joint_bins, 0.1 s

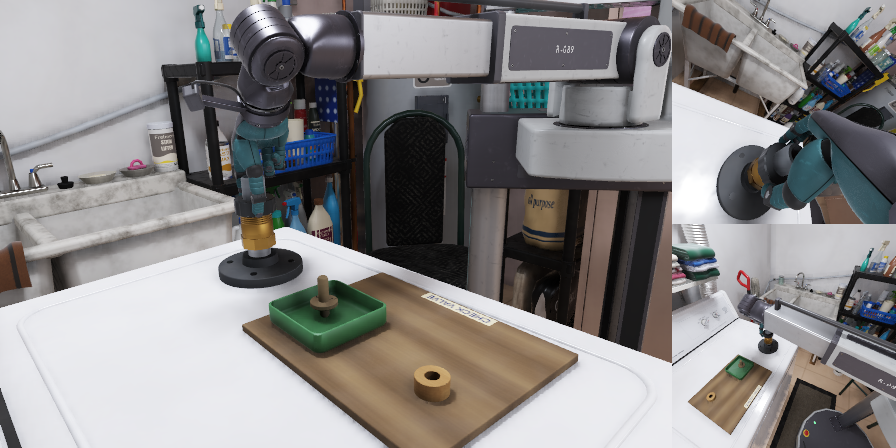R joints 45 91 203 -36 -100 101, 438 -538 110, 1 0 -100, -86 -51 -1, 58, tips 16 9 123, 24 83 123, 7 82 123, -8 29 65, -17 31 56. Torso joints 702. Camera 1085 -270 287, -93 -21 -30, -21 98 -4

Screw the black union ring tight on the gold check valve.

130 128 111 131 154 92 186 128 128 128 128 128 128 128 128 128 128 129 130 128 128 131 128
